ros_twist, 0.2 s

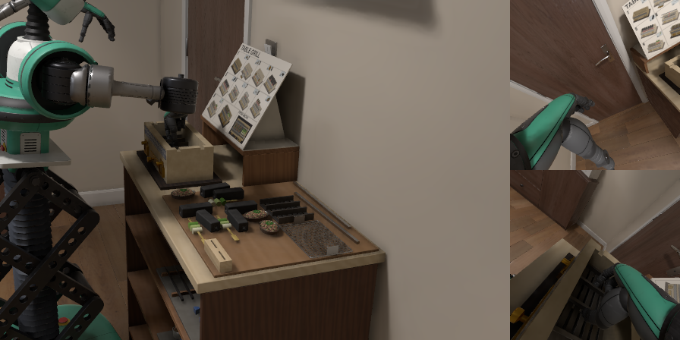R 474 83 896, 1 -1 -100, 18 98 -1, 28, tips 16 18 124, 16 75 125, 6 45 63, -10 43 56, -22 41 51. L 364 498 1188, 0 0 -100, -100 0 0, 96, tips 15 12 123, 21 -106 124, 4 -106 125, -13 -107 122, -28 -104 102. Base. Camera -363 -1726 1525, 51 79 -34, 84 -53 5

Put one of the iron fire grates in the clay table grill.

right_twist: {linear: {x: 0.003, y: 0.001, z: -0.010}, angular: {x: 0.00, y: 0.00, z: 0.00}}
right_gripper: {position: 0.014}
right_thumb: {thumb_x: -0.013, thumb_y: -0.139, thumb_z: 0.035}
right_index: {index_x: -0.013, index_y: 0.126, index_z: 0.035}
right_middle: {middle_x: 0.000, middle_y: 0.000, middle_z: 0.000}
right_ring: {ring_x: 0.000, ring_y: 0.000, ring_z: 0.000}
right_little: {little_x: 0.000, little_y: 0.000, little_z: 0.000}
left_twist: {linear: {x: 0.000, y: 0.000, z: 0.000}, angular: {x: 0.00, y: 0.00, z: 0.00}}
left_gripper: {position: 0.096}
left_thumb: {thumb_x: 0.000, thumb_y: 0.000, thumb_z: 0.000}
left_index: {index_x: 0.000, index_y: 0.000, index_z: 0.000}
left_middle: {middle_x: 0.000, middle_y: 0.000, middle_z: 0.000}
left_ring: {ring_x: 0.000, ring_y: 0.000, ring_z: 0.000}
left_little: {little_x: 0.000, little_y: 0.000, little_z: 0.000}
cmd_vel: {linear: {x: 0.000, y: 0.000}, angular: {z: 0.00}}
